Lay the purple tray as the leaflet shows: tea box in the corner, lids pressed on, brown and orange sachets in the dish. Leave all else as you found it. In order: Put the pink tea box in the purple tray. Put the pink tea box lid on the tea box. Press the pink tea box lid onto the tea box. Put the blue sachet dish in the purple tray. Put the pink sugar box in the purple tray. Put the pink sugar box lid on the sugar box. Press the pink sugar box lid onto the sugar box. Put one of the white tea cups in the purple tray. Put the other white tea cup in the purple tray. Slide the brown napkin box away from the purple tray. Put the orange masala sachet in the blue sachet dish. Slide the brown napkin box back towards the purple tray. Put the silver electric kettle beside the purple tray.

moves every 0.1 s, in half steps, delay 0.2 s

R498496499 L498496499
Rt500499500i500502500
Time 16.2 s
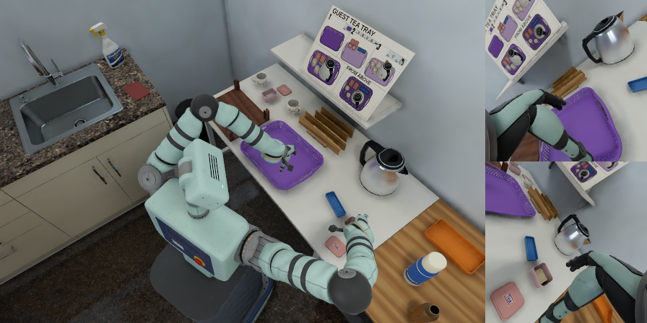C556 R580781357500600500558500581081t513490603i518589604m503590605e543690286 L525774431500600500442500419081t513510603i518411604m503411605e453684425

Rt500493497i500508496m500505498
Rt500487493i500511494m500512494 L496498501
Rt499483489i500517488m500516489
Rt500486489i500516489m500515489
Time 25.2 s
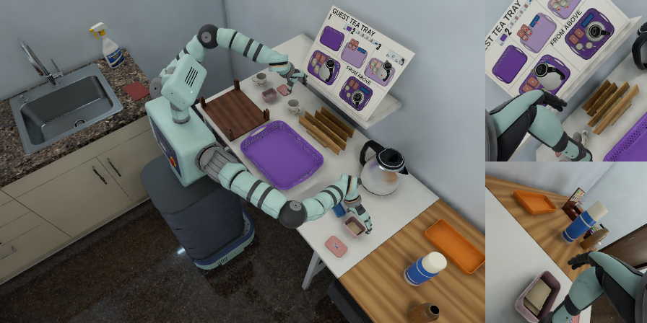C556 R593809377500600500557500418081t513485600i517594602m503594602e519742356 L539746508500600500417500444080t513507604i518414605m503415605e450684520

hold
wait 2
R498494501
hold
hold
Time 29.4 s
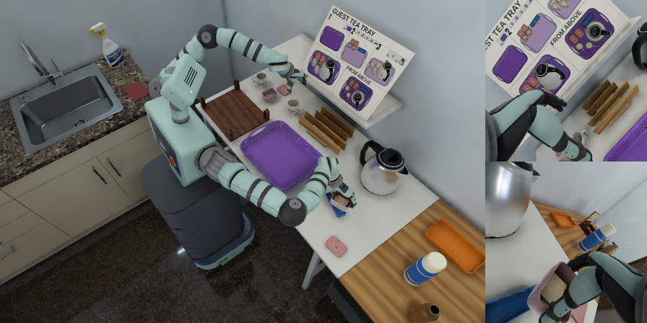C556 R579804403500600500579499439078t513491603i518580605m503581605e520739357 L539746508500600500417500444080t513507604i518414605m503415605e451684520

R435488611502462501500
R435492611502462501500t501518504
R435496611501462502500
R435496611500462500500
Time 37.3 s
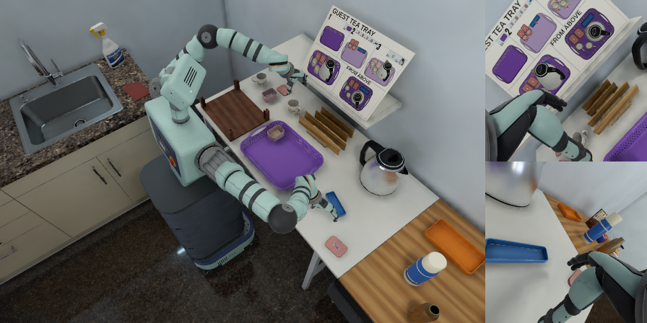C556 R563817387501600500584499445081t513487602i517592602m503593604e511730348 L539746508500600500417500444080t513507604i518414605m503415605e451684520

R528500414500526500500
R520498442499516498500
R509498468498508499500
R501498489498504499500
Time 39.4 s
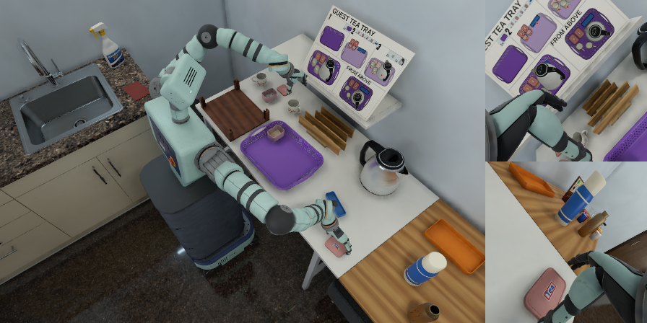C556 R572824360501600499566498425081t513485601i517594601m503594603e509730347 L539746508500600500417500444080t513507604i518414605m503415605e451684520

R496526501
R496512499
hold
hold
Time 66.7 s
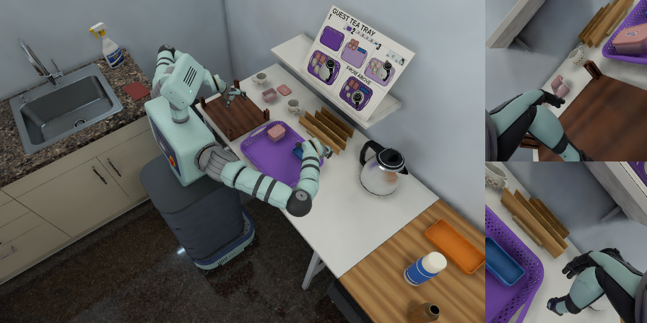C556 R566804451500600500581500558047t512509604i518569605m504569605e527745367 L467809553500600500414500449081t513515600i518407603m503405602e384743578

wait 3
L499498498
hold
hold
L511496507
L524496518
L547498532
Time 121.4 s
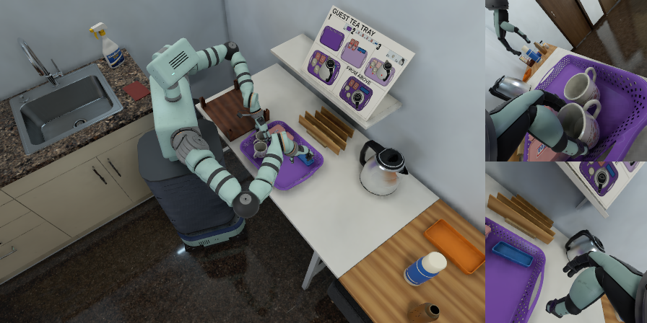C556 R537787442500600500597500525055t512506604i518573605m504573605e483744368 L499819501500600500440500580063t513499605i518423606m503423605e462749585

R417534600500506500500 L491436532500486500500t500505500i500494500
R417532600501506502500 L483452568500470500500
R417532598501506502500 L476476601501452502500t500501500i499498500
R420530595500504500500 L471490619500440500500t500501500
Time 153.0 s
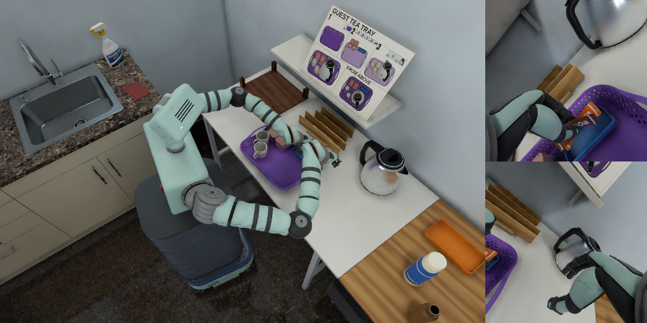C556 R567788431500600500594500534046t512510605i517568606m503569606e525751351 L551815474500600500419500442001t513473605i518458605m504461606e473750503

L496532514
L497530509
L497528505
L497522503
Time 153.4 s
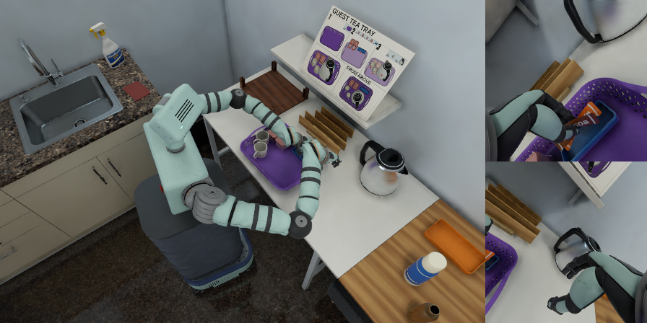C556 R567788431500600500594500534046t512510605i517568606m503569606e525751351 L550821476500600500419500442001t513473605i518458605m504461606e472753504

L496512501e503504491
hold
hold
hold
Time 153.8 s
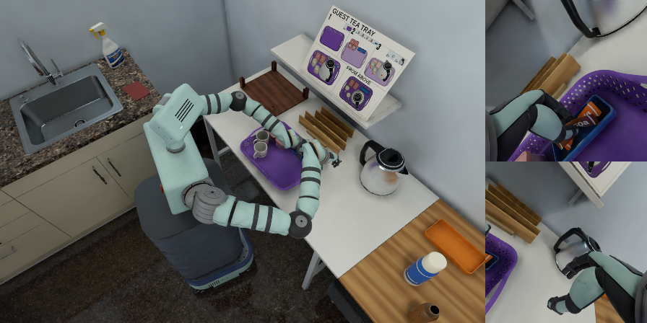C556 R567788431500600500594500534046t512510605i517568606m503569606e525751351 L550825477500600500419500442001t513473605i518458605m504461605e472756502

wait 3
Lt501491497i499504498m499500499
Lt500499499i499493500m499489501
Lt500506500i499486500m500483500
Lt500509500i499485500
Li500489500m500489500
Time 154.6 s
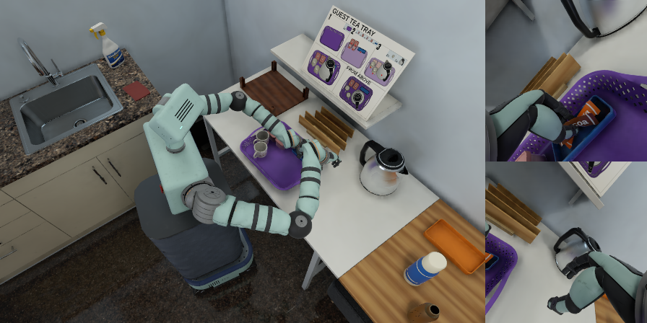C556 R567788431500600500594500534046t512510605i517568606m503569606e525751351 L550825477500600500419500442002t513471604i518456605m503459605e472756502

Lt500504500i500495500m500494500
hold
hold
hold
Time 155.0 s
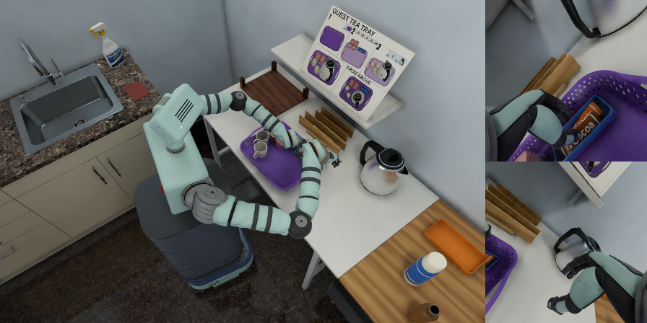C556 R567788431500600500594500534046t512510605i517568606m503569606e525751351 L550825477500600500419500442025t513480604i517441605m503442605e472756502

L496494499
L498482499
L498466501
L496448501
L495436506
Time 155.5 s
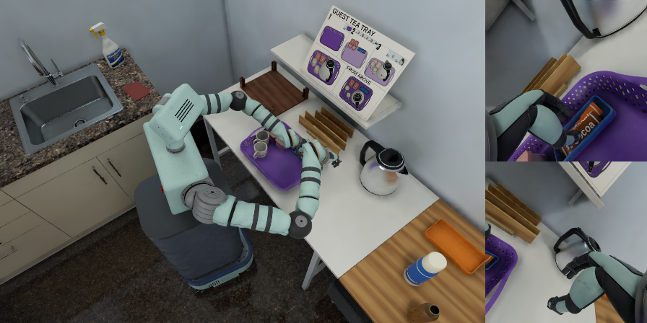C556 R567788431500600500594500534046t512510605i517568606m503569606e525751351 L550824477500600500419500442027t513480604i517441605m503441605e472755503

L490440530501502502500
R497498503 L484452563500506500500
R494502516 L475468597500510500500
R491508534 L468482622500514500500e443482582
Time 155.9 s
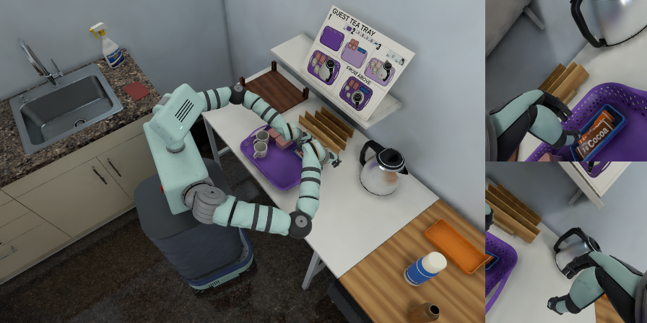C556 R567788431500600500594500534046t512510605i517568606m503569606e525751351 L550812479500600500418500442027t513480604i517441605m503441605e471748508

R487520567 L467488631500516500500e438484577
R483532595 L467488633500516500500e435488568
R480538613 L467490633500514500500e438492556
R478540620 L468488631500514500500
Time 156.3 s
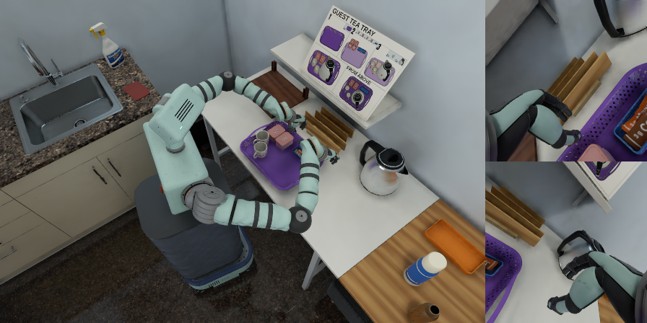C556 R566791439500600500594500534046t512510605i517568606m503569606e525753358 L544808504500600500413500451027t513480604i517441605m503441605e459744526

R477540618 L469488624501514502500
R480538606501498498500 L470488614500514500500
R484528580 L478490586500510500500
R490516549 L485492553502506499500
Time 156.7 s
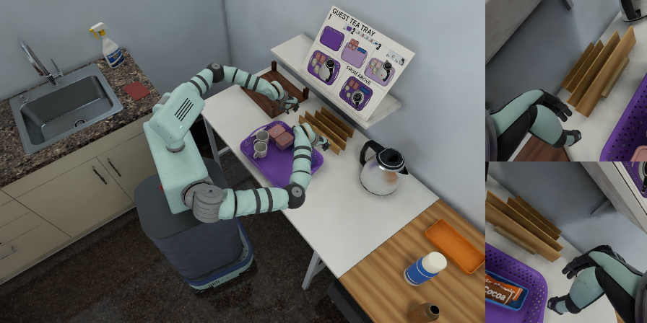C556 R562800464499600499594501533046t512510605i517568606m503569606e522757383 L538806533500600500408500460027t513480604i517441605m503441605e445742537

R494506521 L494494521
L499494502
hold
hold
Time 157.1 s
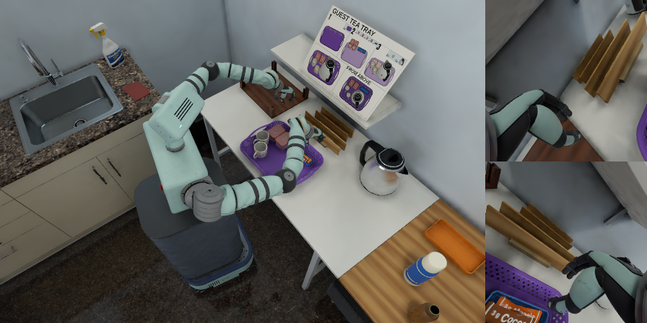C556 R560805477500600500594500534046t512510605i517568606m503569606e517758396 L534805547501600500406500465027t513480604i517441605m503441605e440742540

hold
hold
hold
R499496496 L498496494
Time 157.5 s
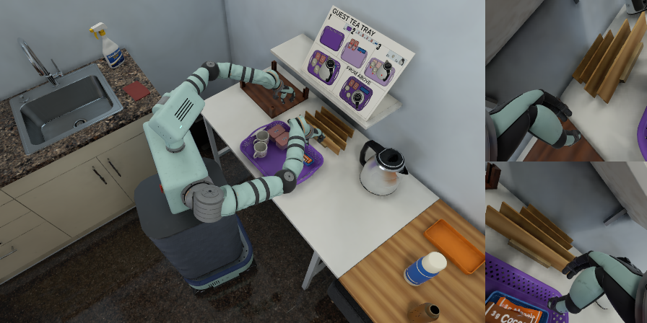C556 R560805477500600500594500534046t512510605i517568606m503569606e517758396 L535805547500600500406500465027t513480604i517441605m503441605e440742540

L500496492
hold
hold
hold
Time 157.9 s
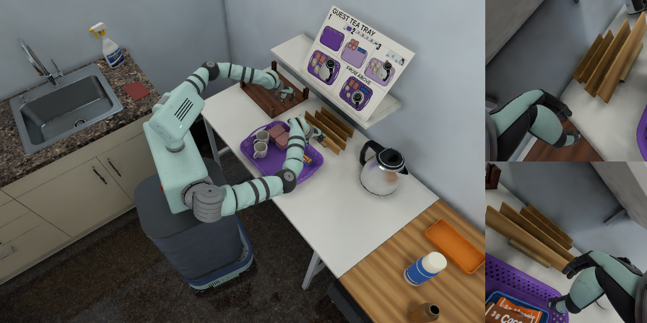C556 R560805477500600500594500534046t512510605i517568606m503569606e517758396 L535805546500600500406500465027t513480604i517441605m503441605e440742540

B500502501
B498511508
B496525518
B494538527
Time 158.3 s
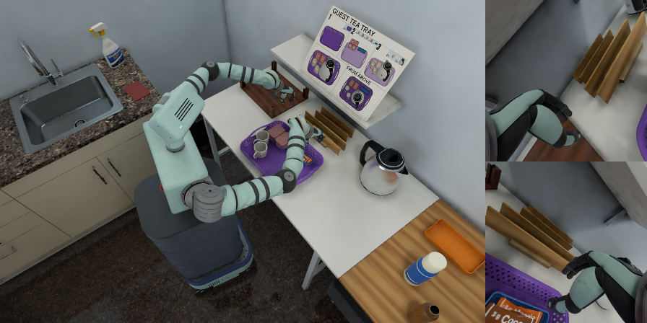C556 R560805478500600500594500535046t512510605i517568606m503569606e517758397 L534805547500600500406500465027t513480604i517441605m503441605e440742540

B492548533
B490555538
B489557540
B490555540
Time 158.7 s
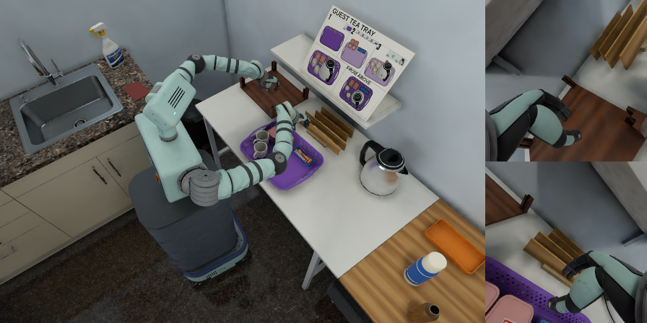C556 R543805506500600500590500543046t512510605i517568606m503569606e509758418 L511805573500600500410500457027t513480604i517441605m503441605e421742555

B491549536
B493540529
B495528520
B498514510
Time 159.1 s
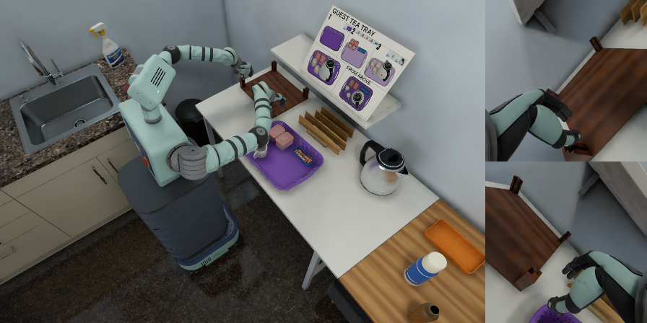C556 R517805540501600500585500553046t512510605i517568606m503569606e494758448 L478805602501600500415500447027t513480604i517441605m503441605e391742574

R506498492501500502500
hold
hold
hold
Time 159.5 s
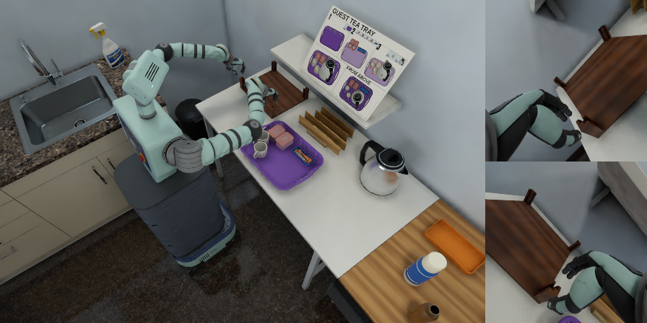C556 R511805547500600500583500555046t512510605i517568606m503569606e489758458 L471805608500600500417500445027t513480604i517441605m503441605e381742580

R490494503
hold
hold
hold
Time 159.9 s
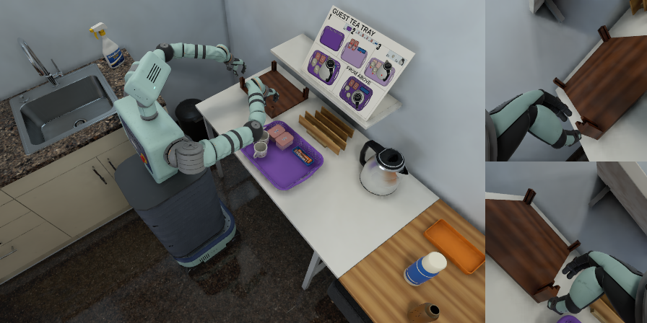C556 R511805547500600500583500555046t512510605i517568606m503569606e488758458 L471805608500600500417500445027t513480604i517441605m503441605e381742580

hold
hold
hold
hold
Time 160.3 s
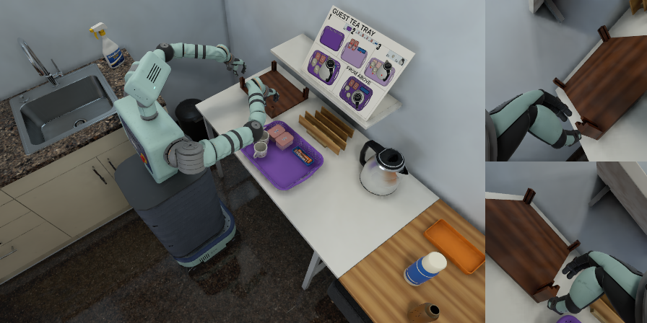C556 R512805546500600500583500555046t512510605i517568606m503569606e488758458 L471805608500600500417500445027t513480604i517441605m503441605e381742580

hold
hold
hold
Lt500506500i500494500m500494500
Lt500510500i500490500m500490500
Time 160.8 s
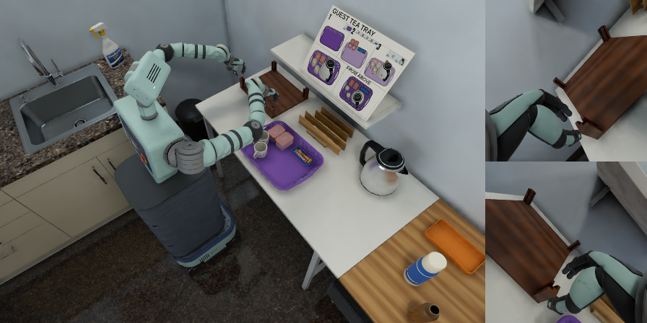C556 R511805547500600500583500555046t512510605i517568606m503569606e488758458 L471805608500600500417500445027t513480604i517441605m503441605e381742580

hold
Lt500505500
hold
hold
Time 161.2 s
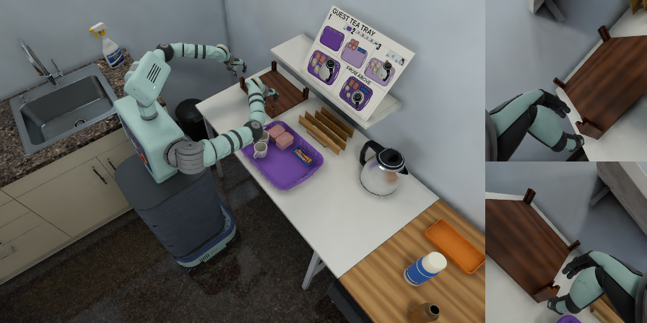C556 R511805547500600500583500555046t512510605i517568606m503569606e488758458 L471805608500600500417500445044t513489604i518432605m503432605e381742580

R501502498 L501502498
R506512498 L506512498
R510524499 L509524502
R513534500 L511534503
R508538500 L509536502500500500500
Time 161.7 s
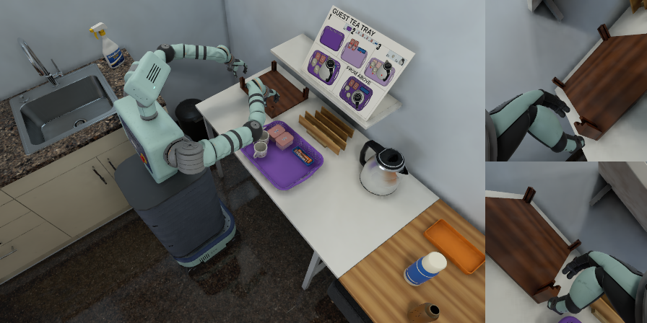C556 R512807547500600500583500555046t512510605i517568606m503569606e488758459 L472807608500600500417500445046t513490604i518431605m503431605e382743579

R503534497 L504532499
R499526498 L501528496
R499522496 L499522496
R498514494 L499512496
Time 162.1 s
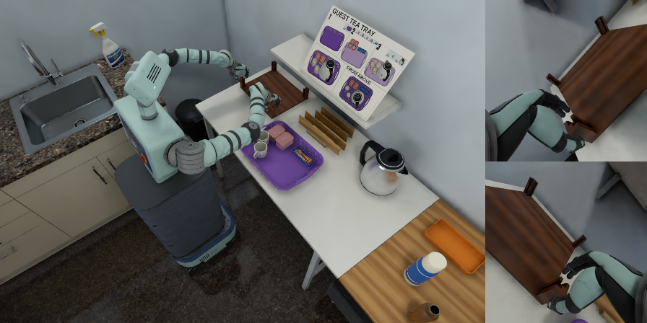C556 R514816547500600500583500555046t512510605i517568606m503569606e485761460 L474816609500600500417500445046t513490604i518431605m503431605e385748577

R499504496
L499498496
hold
hold
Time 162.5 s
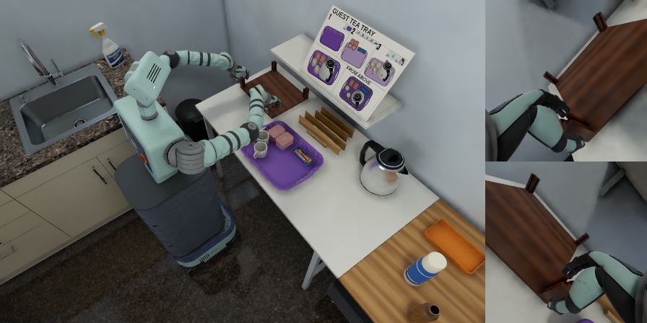C556 R514819547500600500583500555046t512510605i517568606m503569606e484763461 L474819609500600500417500445046t513490604i518431605m503431605e386751577

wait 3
L497494497
hold
hold
Rt500502500m500499500 Lt500498500i500501500m500501500
Rt500506500i500495500m500494500 Lt500494500i500505500m500505500
Lt500494500
Rt500505500i500495500m500494500 Lt500495500i500505500m500505500
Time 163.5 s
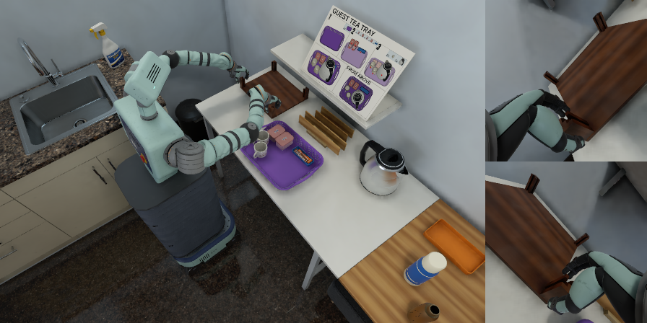C556 R514819547500600500583500555046t513511604i517568606m503569606e484763461 L473819609500600500417500445045t513489604i518431605m503431605e386751577

Rt500504500i500494500m500494500 Lt500496500i500505500m500505500
Rt500504500i500494500m500494500 Lt500496500i500505500m500505500
Rt500504500i500493500m500494500 Lt500496500i500505500m500505500
Rt500504500i500493500m500494500 Lt500496500i500505500m500505500
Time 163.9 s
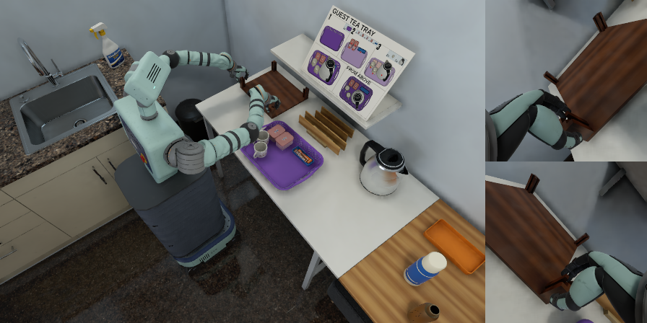C556 R514819547500600500583500555033t513517605i517562606m503561606e484763461 L473819609500600500417500445033t513483604i517438605m503437605e386751577

Rt500504500i500493500m500494500 Lt500496500i500505500m500505500
Rt500505500m500499500 Lt500496500i500505500m500505500
Rt500502500i500496499m500498499 Lt500501500i500505500m500505500
Rt501513496i500490496m500494497 Lt500498499i500501499m500501499
